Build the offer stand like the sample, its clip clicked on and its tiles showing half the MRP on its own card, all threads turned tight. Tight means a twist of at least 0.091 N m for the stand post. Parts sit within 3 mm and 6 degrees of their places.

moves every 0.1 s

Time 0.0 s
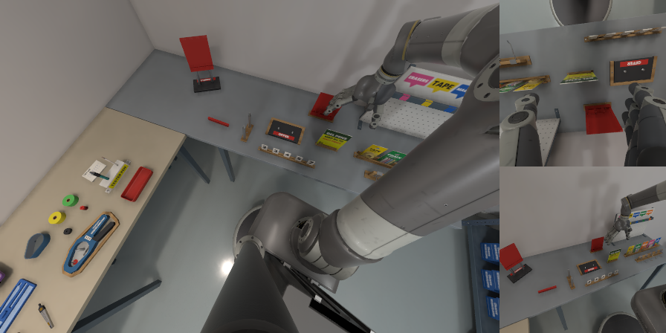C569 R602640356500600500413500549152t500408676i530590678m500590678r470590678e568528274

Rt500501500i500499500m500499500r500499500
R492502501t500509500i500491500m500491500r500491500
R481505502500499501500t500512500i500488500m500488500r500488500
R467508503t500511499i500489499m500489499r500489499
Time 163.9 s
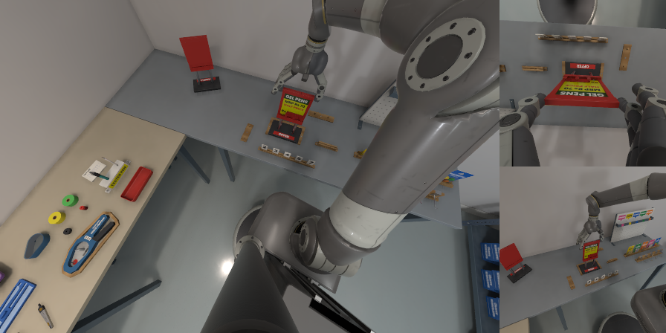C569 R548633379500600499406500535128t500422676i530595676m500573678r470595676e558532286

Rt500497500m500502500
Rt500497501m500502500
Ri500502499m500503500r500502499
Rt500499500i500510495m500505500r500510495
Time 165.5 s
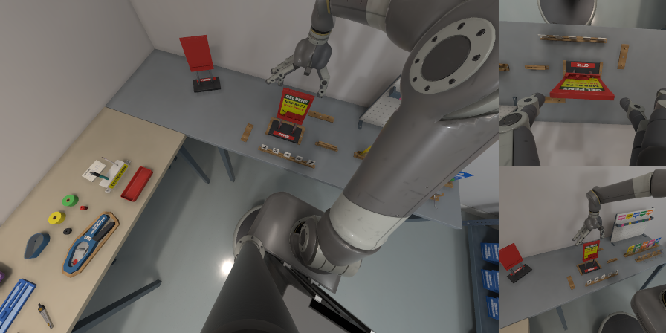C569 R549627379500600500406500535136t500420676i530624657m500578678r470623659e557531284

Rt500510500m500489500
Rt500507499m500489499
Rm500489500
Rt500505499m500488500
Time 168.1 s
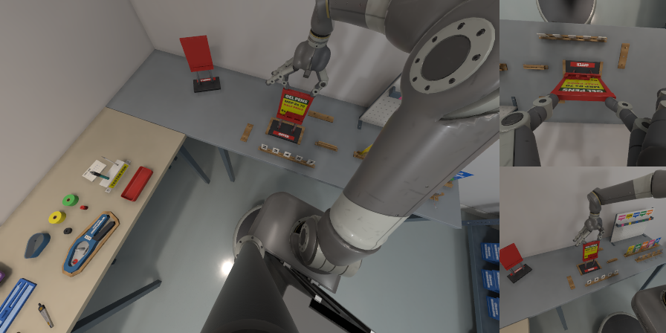C569 R549629379499600501406499535085t500444676i530625657m500552678r470619662e558532285

hold
R498512501m500514502
R498505501
R498497501m500515501
R498489500t500499500
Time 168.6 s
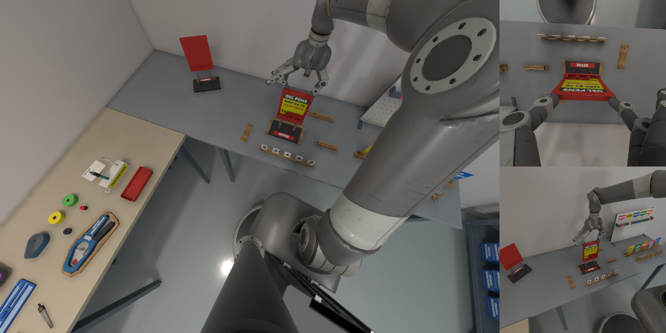C569 R549628379499600500406499535091t500444676i530625657m500559680r470619662e558532284

R500483499t500508500i500498502m500488499r500505496
R501485499t500521497i500493506m500461495r500502499
R501491501t500534493i500493506m500443487r500497502
R500497501t500492500i500502498m500506499r500504496
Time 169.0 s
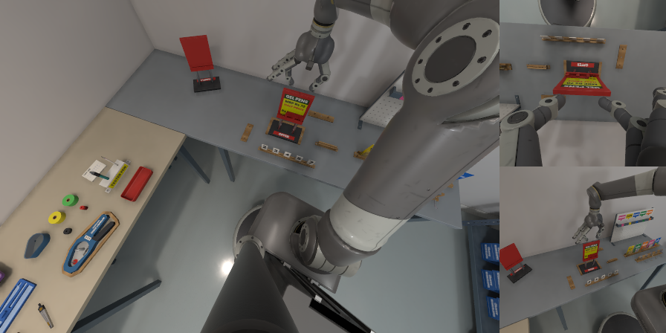C569 R549622379500600500406500534044t500462674i530619661m500529675r470619662e557531283

hold
hold
Rt500489500
B496500500
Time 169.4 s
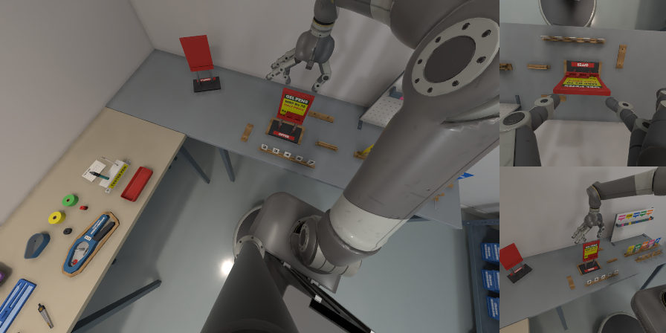C569 R549622379500600500406500535085t500445676i530624657m500554678r470624657e557531283

Rm500501500 B486500500
B471500500
B458500500
B449500500
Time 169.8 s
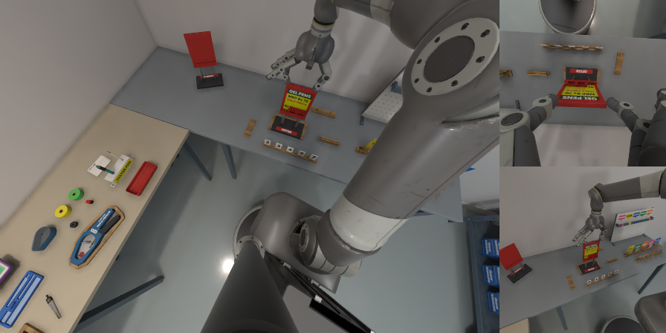C569 R549622379500600499406500535088t500444676i530624657m500554678r470625657e557531283

B444500500
B444500500
B448500500
B456500501
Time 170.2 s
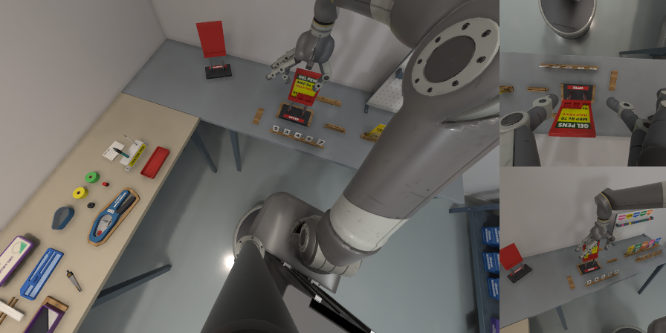C569 R549622379500600500406500535088t500444676i530624657m500554678r470625657e557531284

B468500501
B483500500
hold
hold
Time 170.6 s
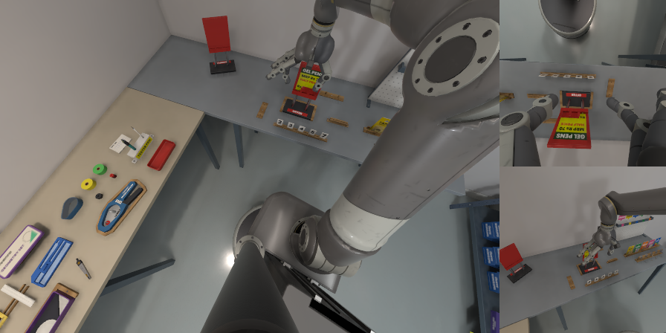C569 R549622379500600500406500535088t500444676i530624657m500554678r470625657e557531283

hold
hold
hold
hold
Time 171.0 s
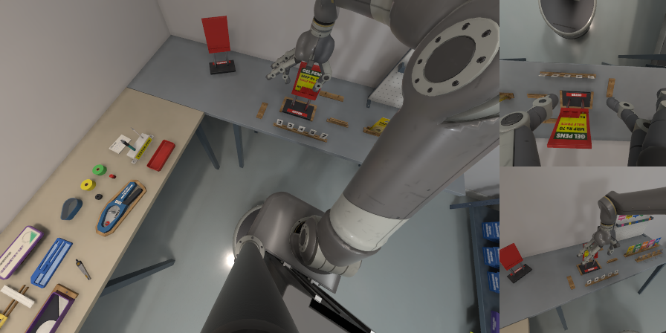C569 R549622379500600500406500535088t500444676i530624657m500554678r470625657e557531283

hold
hold
hold
hold
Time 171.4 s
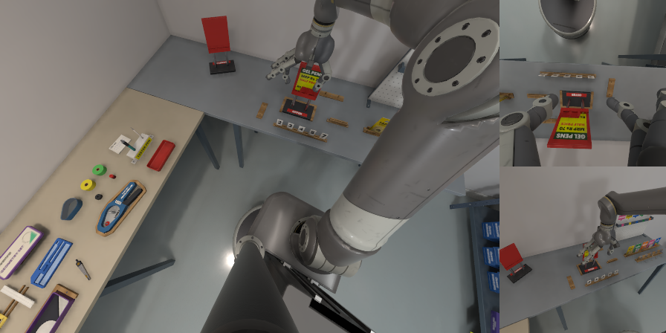C569 R549622379500600500406500535088t500444676i530624657m500554678r470625657e557531283

R501510500504515499500t500505500m500496500
R501519500508530498500t500512500m500488500e487493488
R501522499510535498500t500512500m500488500
R501522499511535499500t500512500m500488500
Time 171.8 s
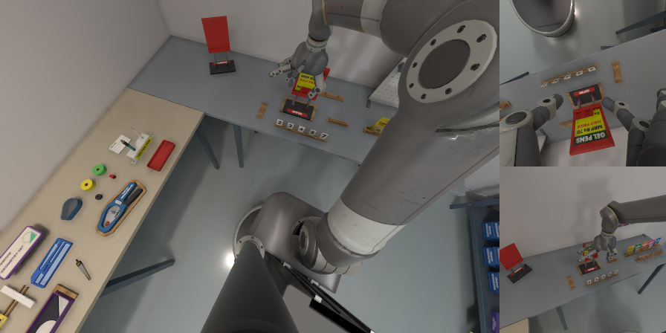C569 R549629379504600509425497566070t500452676i530624657m500545678r470625657e553529280

R503523499512535500500t500512500m500488500
R502522499512533502500t500512500m500488500
R501521500512532503500t500512500m500489500
R502521500512531503500t500507499i500498502m500489498r500498502
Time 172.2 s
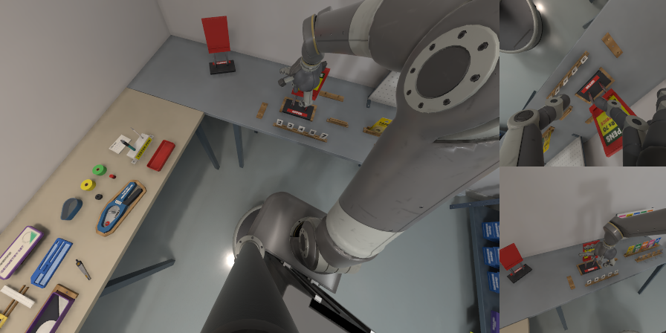C569 R550640380510597524473479594041t500466676i530624657m500530678r470625657e550527276

R502520499512529504500t500502500i500501500m500498500r500501500
R501519499512528505500t500506499i500499501m500492498r500499501
R501518499511527506500t500501500i500500499m500501501r500500499
R501518500511525506500t500507498i500499501m500490497r500499501
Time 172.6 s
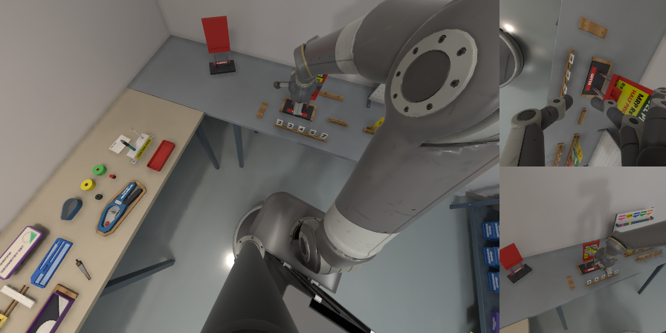C569 R551648380515593535517463591032t500470675i530621660m500525677r470621660e547527275

R501517500511523506500t500500501i500504496m500503501r500504496
R501517499511522507500t500499501
R501515499511521507500i500503497m500506502r500503497
R501514500510519507500i500504496r500504496
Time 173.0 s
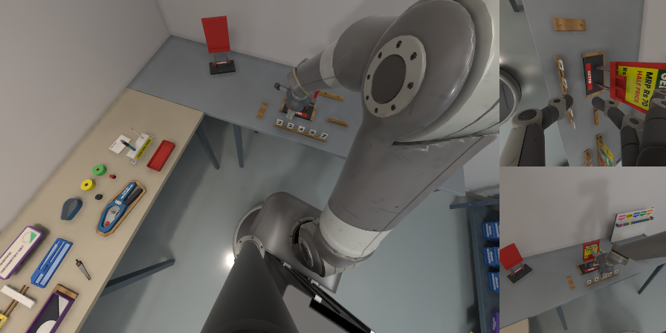C569 R552654380518588543546454576033t500470676i530622660m500527678r470622659e541528276

R501514500510518507500i500503497r500504496
R501514500510518507500
R501514500509517507500
R501514500510518508500
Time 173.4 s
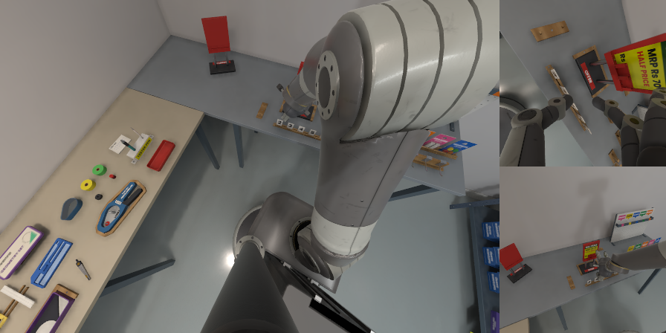C569 R552662380521583551571451550034t500470676i530621660m500528678r470622659e530530278

R501515499511518509500
R501514500512518509500i500503497
R502516500512520510500
R501522501516524514500
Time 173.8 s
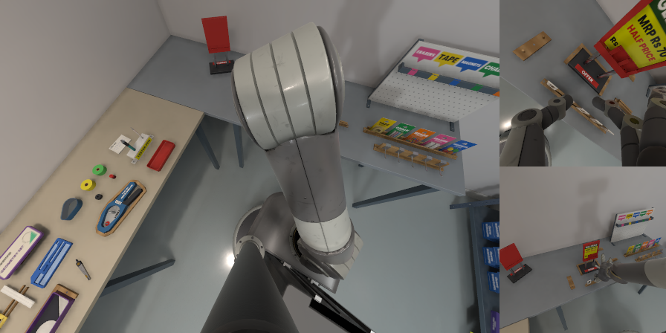C569 R553667380524578557587457522034t500470676i530620661m500528678r470622659e510539281

R502528500521528518500i500503497
R502533501523530521500
R504536500523529522500i500503497
R505531499516520515500i500503497
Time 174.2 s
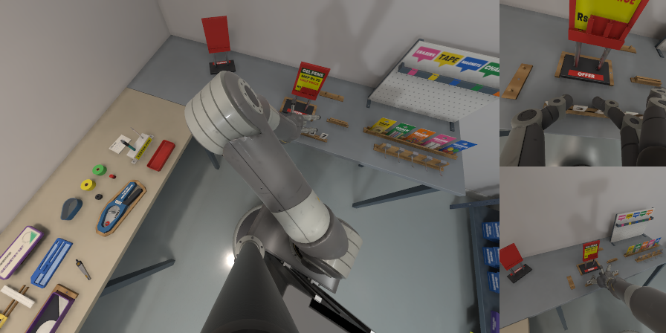C569 R554683381530565570594491467034t500470676i530619662m500528678r470622659e491558289

R502523498508509507500i500503497
R500513499503503503500i500503497
Ri500503497
hold
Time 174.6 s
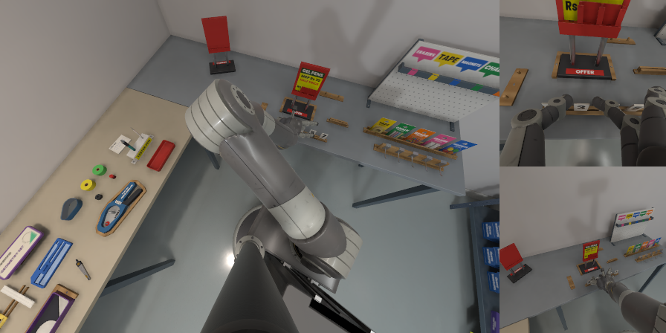C569 R554687381531563571593497462034t500470676i530616665m500528678r470622659e488565293

Ri500505496
Ri500506495
Ri500505496
Ri500505496
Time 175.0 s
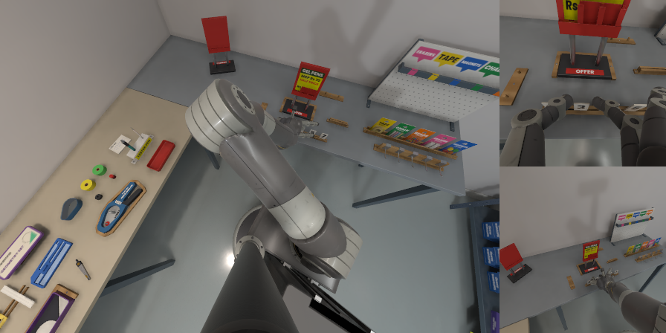C569 R554687381531563571593497463034t500470676i530619662m500528678r470622659e488565293

Ri500505496
Ri500505496
hold
hold
R500502499501500500500i500502498
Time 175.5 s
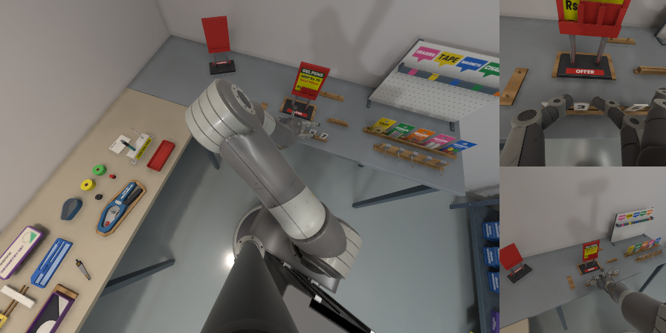C569 R554687381531563571593497463034t500470676i530623659m500528678r470622659e488565293

R500504499
R500507500501499500500
R500509500
R500508500
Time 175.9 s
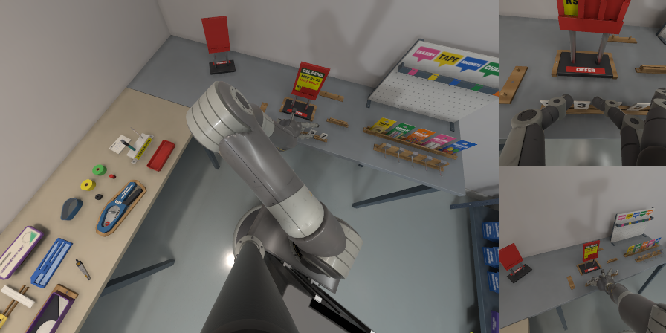C569 R554690381530562572593497463034t500470676i530623659m500528678r470622659e487568295

R500505500
hold
hold
hold
R500501500t500505500i500502498m500495500r500503497
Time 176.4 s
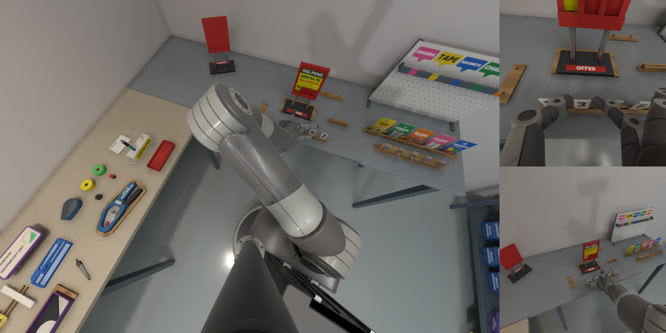C569 R554692381530562572593497463034t500470676i530623659m500528678r470622659e487569295

hold
R500501500t500505500m500495500
Rt500501499i500502498m500498499r500503497
Rt500504499i500499500m500494498r500500499
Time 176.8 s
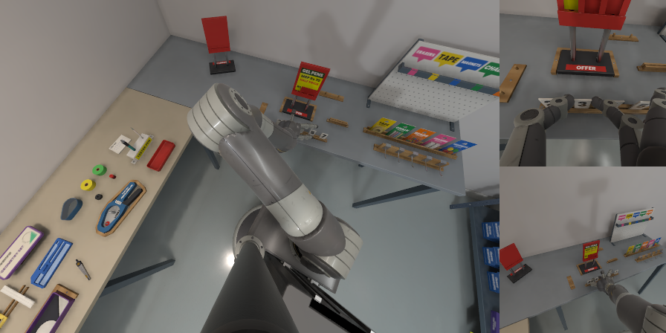C569 R554692381530562572593497463029t500473676i530622659m500525678r470621660e487569296

Ri500497503r500497502
Ri500496503m500493498r500497503
R500498500t500504499i500497502r500498501
R501491500i500497502e501493495
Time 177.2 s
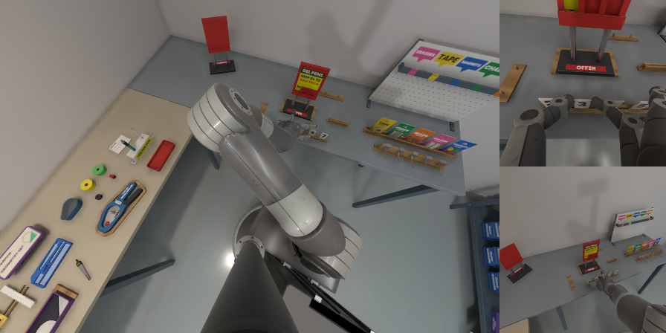C569 R554692381530562572593497463028t500473676i530616664m500525678r470615665e487569295

R501482500i500494504r500498501e503486490
R502473504501501498500i500494504r500494504e501483485
R504467510502501496500i500494504r500493505e497487483
R506463518503501493500i500495503r500494504e490495483
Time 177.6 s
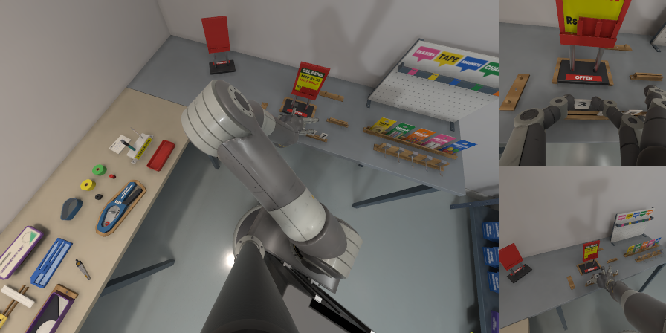C569 R555680383533560573593495463028t500473676i530610668m500525678r470610668e487562290

R508461523504501490500e484503484
R509459526504502489500i500497502r500498501e480512486
R510458528505502488500e477519488
R510458529506502488500e478524492
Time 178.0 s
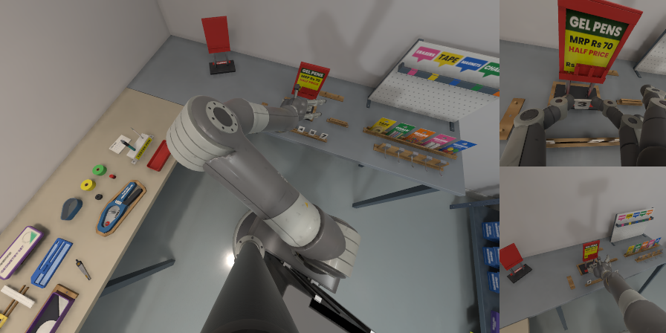C569 R559662394543550575590483460028t500473676i530606671m500525678r470606671e480566284

R510461529505502488500e481527497
R510472528504501491500e489523506
R510485526503500495500e497517513
R509494521
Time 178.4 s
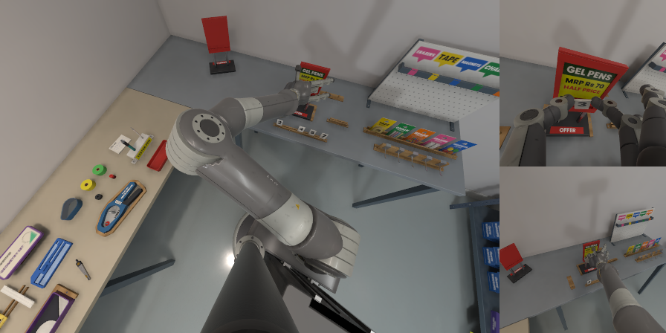C569 R563650405550540577587474458028t500473676i530606671m500525678r470606671e476574286

R506498515
R503500507
hold
R500500500
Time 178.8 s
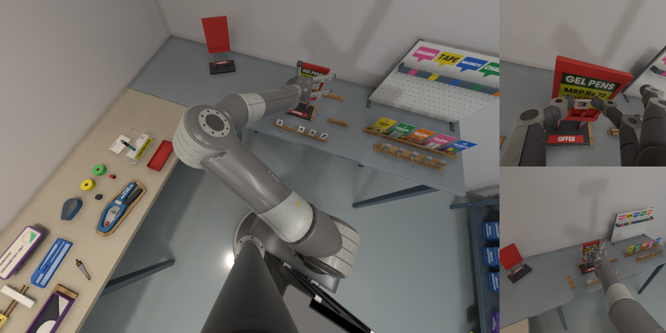C569 R565649411550539577587474457028t500473676i530606671m500525678r470606671e477575289

hold
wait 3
R501502501
R502504502501500499500
R501506501
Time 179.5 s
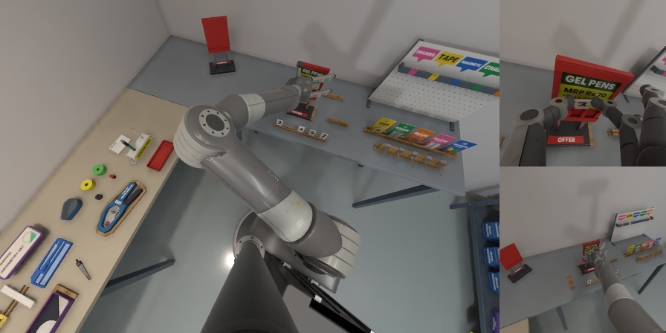C569 R566650411550538578586474457028t500473676i530606671m500525678r470606671e477577290

R500507500
R500505500
R501501502
R500500502
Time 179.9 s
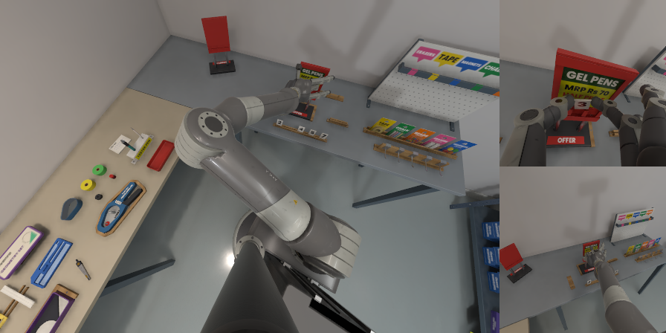C569 R566652412550538578586473457028t500473676i530606671m500525678r470606671e476579290

R499500502
R498499502
R498499501500500501500
R502501499502498507500
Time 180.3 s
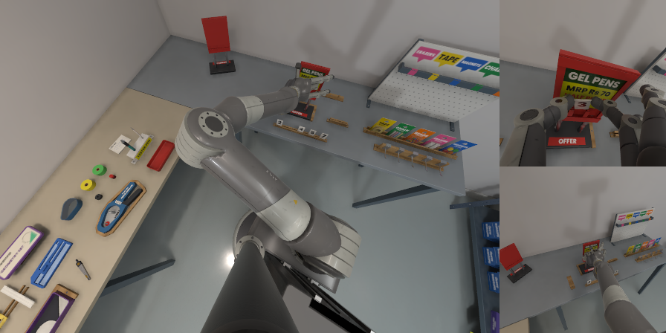C569 R565652413550538578586473457028t500473676i530606671m500525678r470606671e477579290

R507502498504497513500
R510502498504496516500
R508501498504496515500
R504501498502497510500
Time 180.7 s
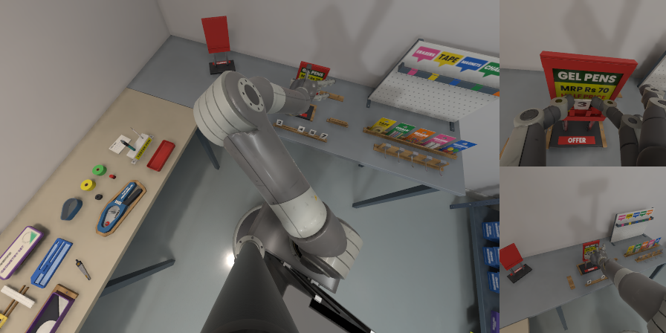C569 R567653412539542582591493460028t500473676i530606671m500525678r470606671e493561295

R501501499
R501501500499500501500
hold
hold
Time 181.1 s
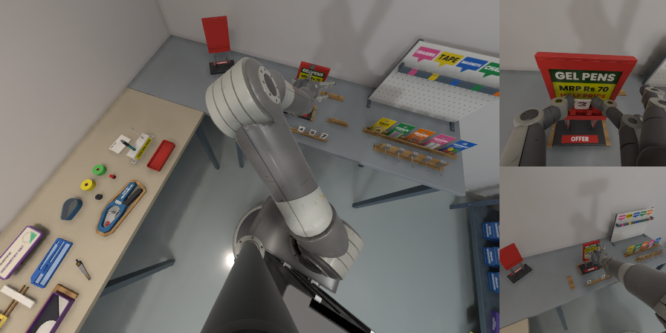C569 R568653412535544583592498462028t500473676i530606671m500525678r470606671e498558296

hold
hold
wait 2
Rt500502499m500497499
Rt500501500m500499500
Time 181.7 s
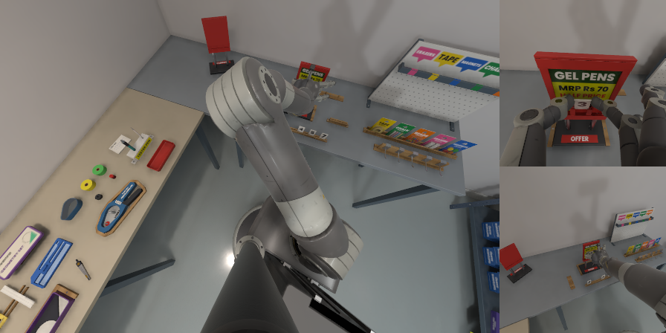C569 R568653412535544583592498462029t500473676i530606671m500525678r470606671e498558296

Rt500498500m500502500
Rt500497500m500503500
Rt500497500
hold
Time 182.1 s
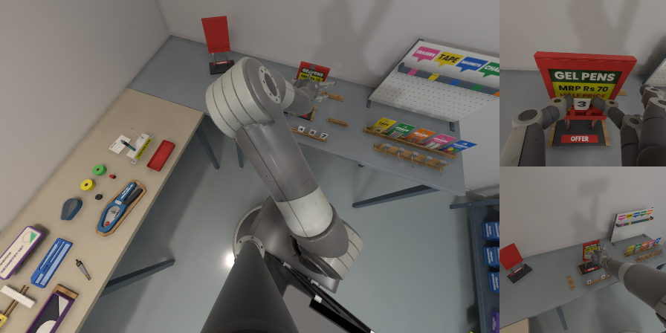C569 R568653412535544583592498462033t500471676i530606671m500527678r470606671e498558296

hold
hold
R498500495
R495500487
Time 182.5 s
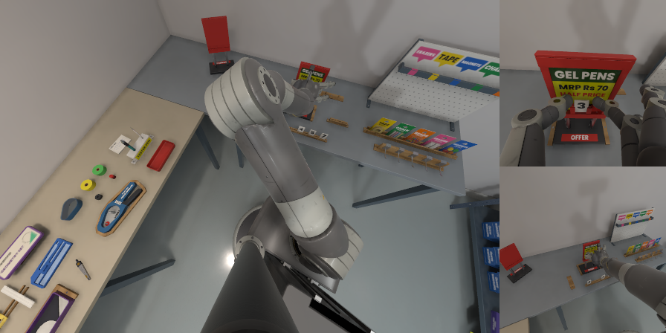C569 R568654410535544582592498462035t500470676i530606671m500528678r470606671e497558295

R496503478499500500500i500508494r500508495e494495489
R500509471498500501500i500513491r500513491e498494491
R507517467496500502500i500515489r500514490e505493496
R515524465495500502500i500511492r500510492
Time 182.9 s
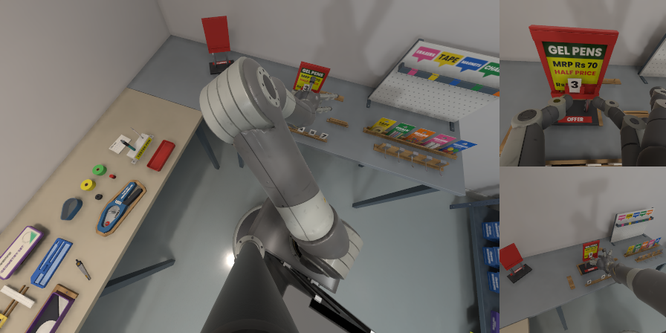C569 R569659397534548580592498462035t500470676i530619661m500528678r470620661e497555292

R519528464494500502500i500506495r500506495
R519529464493500502500i500503497r500504497
R518529465493500502500i500501499e516499512
R518528466494500502500i500504496e515503515
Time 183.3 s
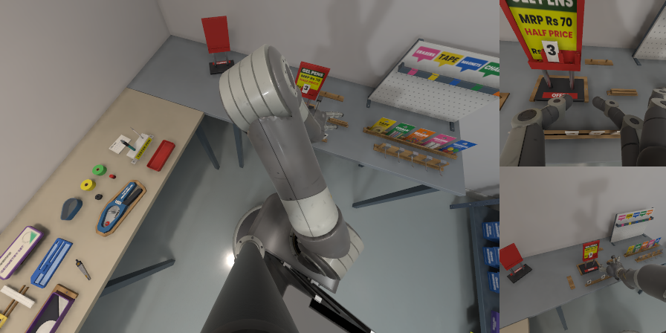C569 R577672381533557576592497462035t500470676i530621660m500528678r470623658e503554297

R516529469494500502500r500501499e514506517
R515530473495500502500r500502498e513511519
R511527480496500502500i500505496e509514518
R506522489e504514515
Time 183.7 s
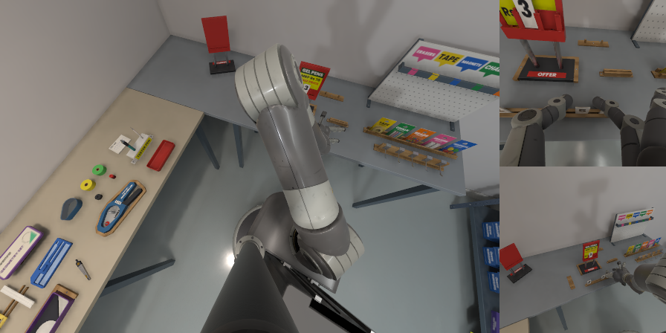C569 R583684371531562572592497462035t500470676i530624658m500528678r470622659e508559305

R502514495i500503497r500503497e501511510
R501506498499500500500e500504504
Ri500499500
hold
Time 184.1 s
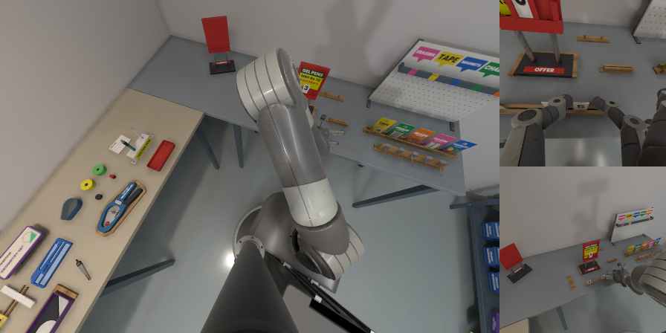C569 R583687370531563571592497462035t500470676i530624657m500528678r470622659e509562308

hold
Ri500501500
Ri500500501
Ri500500501
hold
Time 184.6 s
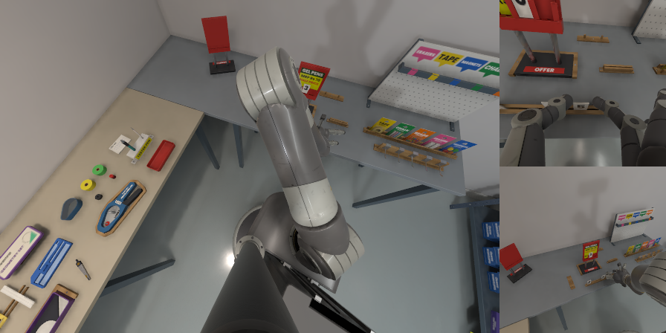C569 R583687370531563571593497462035t500470676i530625656m500528678r470622659e509561307

hold
R500502501i500501499
R500504501501499500500
R500508501
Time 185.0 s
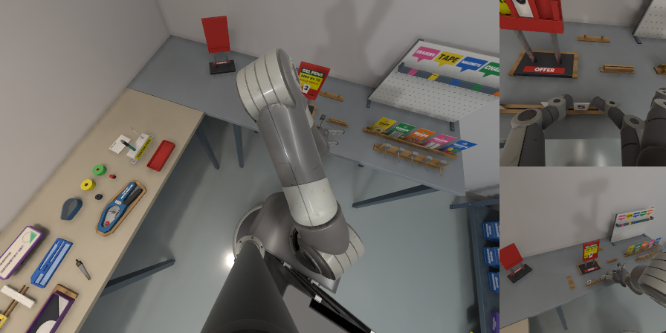C569 R583688370531562572593497463035t500470676i530623658m500528678r470622659e509562308

R500510500
R500508500
R500505500
hold
